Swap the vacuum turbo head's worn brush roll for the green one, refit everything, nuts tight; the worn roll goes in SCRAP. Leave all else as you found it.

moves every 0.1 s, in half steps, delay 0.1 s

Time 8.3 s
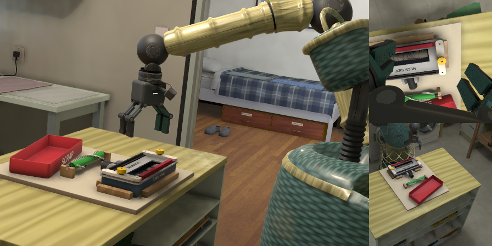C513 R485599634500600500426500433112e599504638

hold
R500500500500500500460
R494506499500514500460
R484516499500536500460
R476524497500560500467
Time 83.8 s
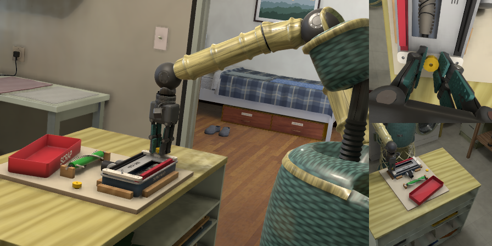C513 R497624692500600500415500553023e599516658

R500500498500454500500e517518528
R500500500500424500500
R500500500500402500500e531538556
R500500500500392500500
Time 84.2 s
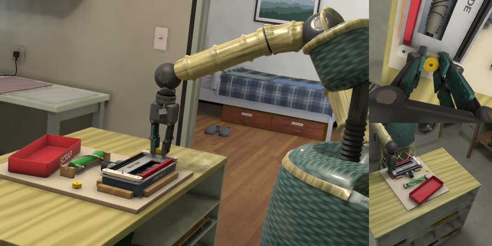C513 R497624692500600500405500532023e603519663

R500500500500392500500e529546557
R500500498500390500500
R500500498500390500500e522548550
R500500498500390498500
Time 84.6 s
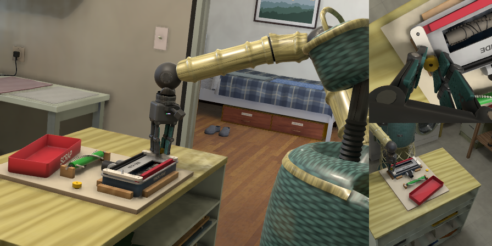C513 R497624692500600500416500445023e609529675

R502500498500388500500e516546542
R502500498500388500500
R502502498498388498500e511546537
R502502498498390498500
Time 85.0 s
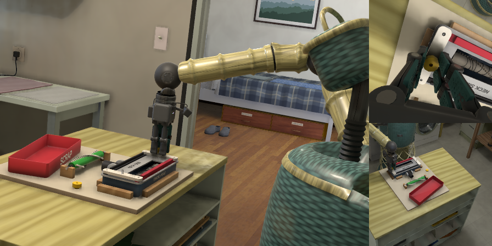C513 R497623692499600500485500401023e613538684

R502502500500392500500e508542530
R502502500500394500500
R502502500500396500500e505538524
R502502500500396498500
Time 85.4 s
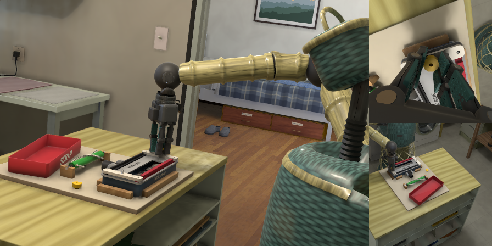C513 R497623692500600500562500422023e615547690

R502502502500396500500e502536521
R502502502500394500500
R502502502500394500500e502536519
R500502502500394500500
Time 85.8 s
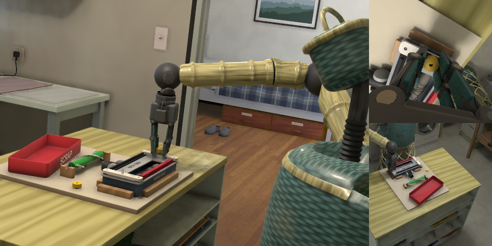C513 R497623692500600500598500480023e616555695

R500502502500394500500e499532516
R500502502500396500500
R500502502500406500500e498526512
R500500502500420500500
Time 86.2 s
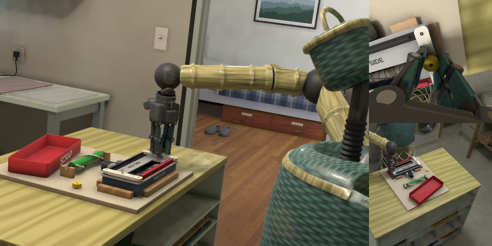C513 R497623692500600500577500564023e616562698

R498496502500452500500
R498490500500482500500
R500490500
hold
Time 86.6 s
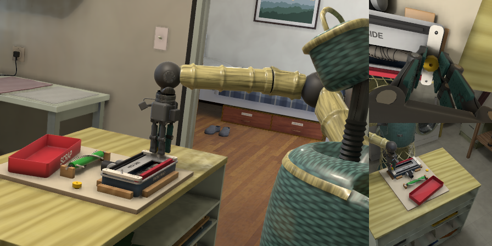C513 R497623692500600500547500588023e616564699

hold
hold
R498488500500502500500
R496478501500508500500e495494497
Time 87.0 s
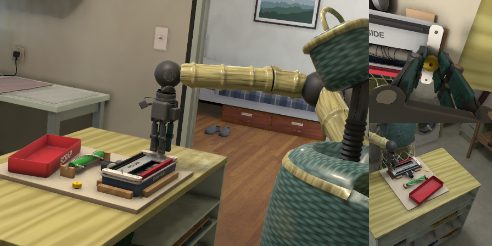C513 R497622692500600500547500588023e616564699

R485474511500522498500e485490493
R470478524500536498500e470486488
R449484540502544500500e450490485
R431492555502546500500e434498484
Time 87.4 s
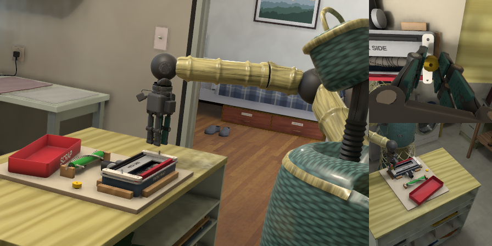C513 R492616697501600500564500577023e612562697

R426508560502546500500e426508484
R428524558502544500500
R443548547503544503500
R460572533503546503500
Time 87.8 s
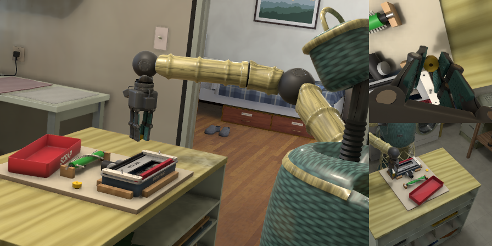C513 R477619709501600499586500551023e596563694

R480578518502546500500e478532506
R494568507500544500500
R500552500502536500500
R500534498502528500500
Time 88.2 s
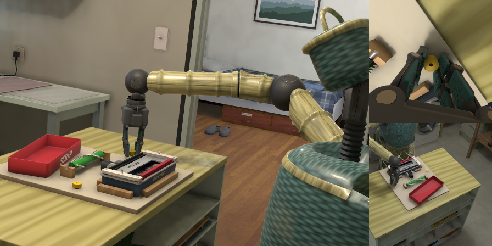C513 R473635713501600500598500520023e591569694

R500522498500516500500
R500516500
R500510500
R500510500500500500500
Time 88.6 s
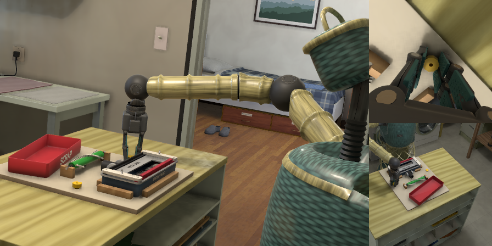C513 R473638713500600500600500510023e590569695

hold
hold
R500510500498500500540
R500510500500500500540
R500510500500498500540
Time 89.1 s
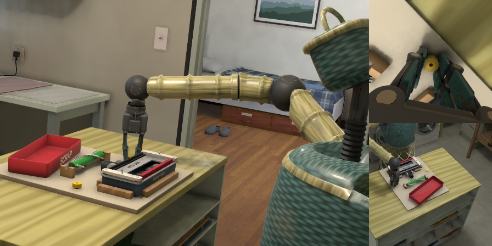C513 R473638713500600500600500509026e591569695

R502508500498498498529
R502504500
R500502498500500500500
R500492498
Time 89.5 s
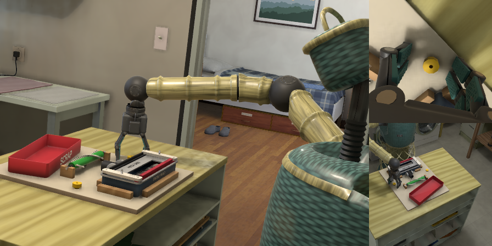C513 R473639713500600500600500510073e590570695

R500476500
R500452500500504500500e501484494
R501430496500510500500e502474490
R503422478500518500500e505462485
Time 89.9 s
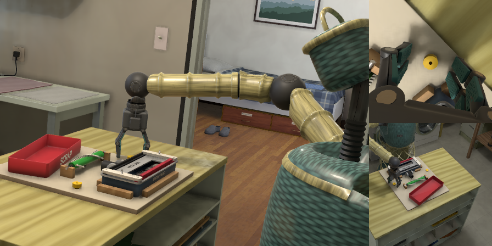C513 R473634713500600500600500508073e591568694

R505426446500526500500e512452482
R511442419500530500500e518448481
R515462401500530500500e520454484
R516480395500528498500e516460483
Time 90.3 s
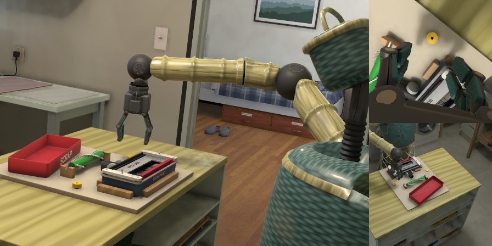C513 R474620705500600500600500493073e594558690

R515492391498530498500e512462482
R514496395498528500500e510464482
R513498409498522500500e505472485
R509500437498514500500
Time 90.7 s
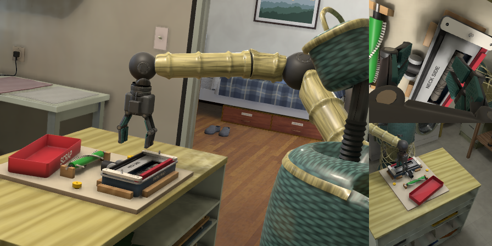C513 R478616679500600501595500469073e597549686

R504502472
R501502494
hold
hold
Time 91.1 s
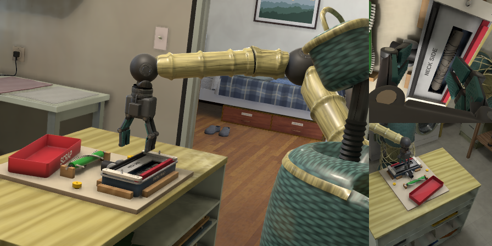C513 R479616671500600501593500463073e597546685

hold
R491514484
R484530470500502500500
R483544472
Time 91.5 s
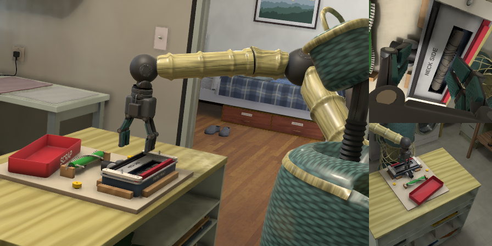C513 R479617670500600500593500463073e596547685

R493548486e485518505
R499542496e492520510
R500532500
hold
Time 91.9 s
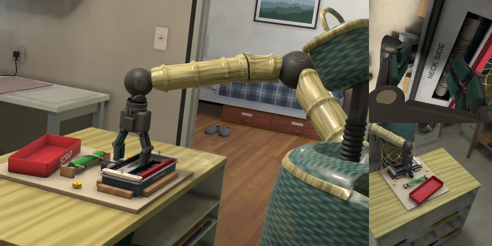C513 R476627666500600500593500463073e592550685

R500504498
hold
hold
R500504500498500498460
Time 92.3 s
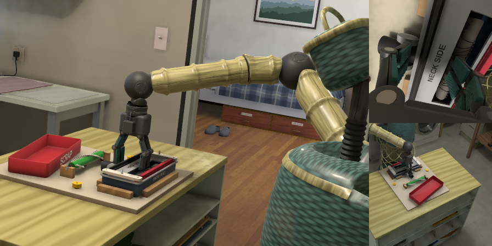C513 R476629666499600500593501462074e592550685

R500502500498500498460
R500504500498500498460
R500506500500500498490
R500504500500500498490
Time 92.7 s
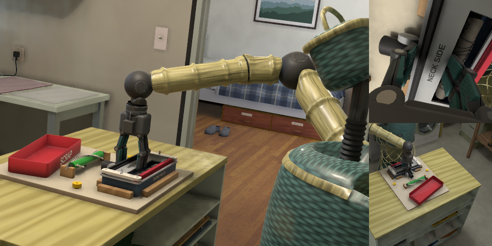C513 R476628666500600500593501462056e592550685

R500500500500500498490
R500492500
R500484500
R498474498
R500464498
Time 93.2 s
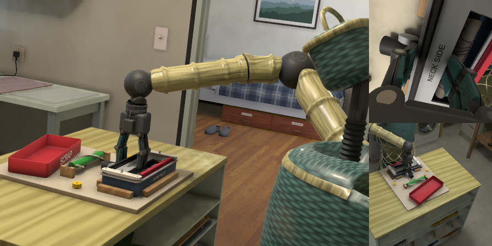C513 R476627666500600500593500462055e592549685

R500462500e505492497
R500464500
R500476500498500500500
hold
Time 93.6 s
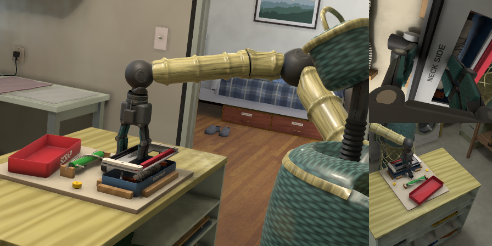C513 R476620666500600501593500462055e593547684

hold
hold
hold
R502486511500508498500
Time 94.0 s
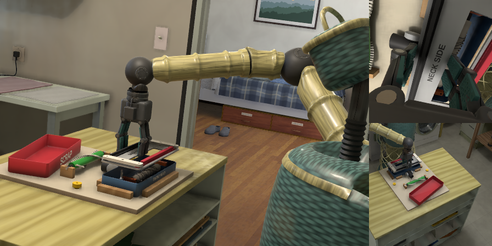C513 R476619666500600500593500462055e593547684

R505476526500520498500
R512478548500532500500
R520488572500542500500e527498508
R522494590500546500500e528504512
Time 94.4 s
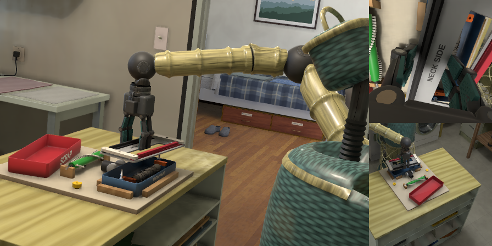C513 R478615672501600500586499450055e595544683

R522500599502548500500e526504512
R524498599502548500500e523502509
R526498601502548498500e519504508
R526498601502546498500e514508509
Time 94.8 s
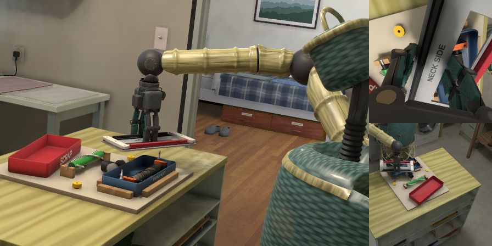C513 R483615695500600500559500419055e601546686

R524498601502546500500
R524500599500548500500
R524502599500548500500
R524508599502546498500e500516510
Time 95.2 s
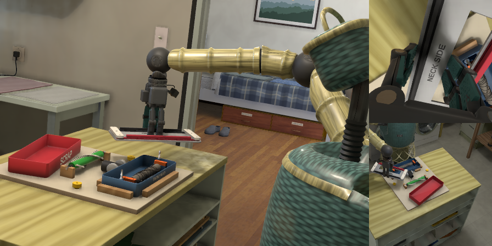C513 R489615718500600499527499404055e604547688

R524512599502546498500e497524514
R523526595502546500500
R520540588502548500500
R515562564502548500500
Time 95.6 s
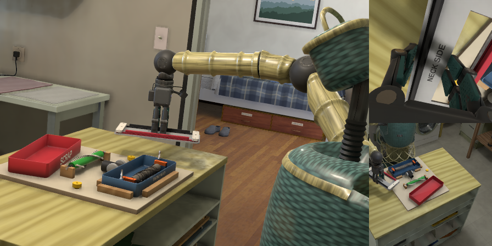C513 R494618737500600500495500400055e603552690

R508580539502544500500
R505580517502530498500e497530514
R501566504500514500500
R500546498
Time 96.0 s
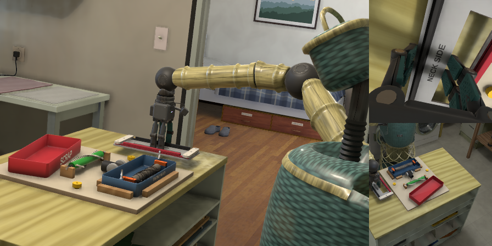C513 R496634747501600500465501406055e601558693

R501530496
R500518498500500500500
R500512498
R498506498
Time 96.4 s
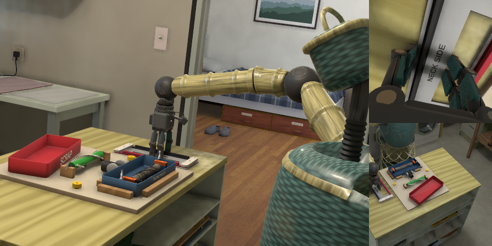C513 R496642747500600500463500407055e601561694

hold
hold
R500502500500500500510
R500500500500500500508
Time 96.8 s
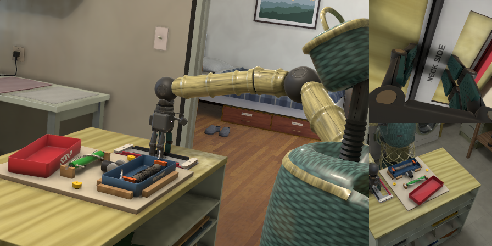C513 R496643747500600500463500407056e601561695

hold
hold
R500496498
R500482498
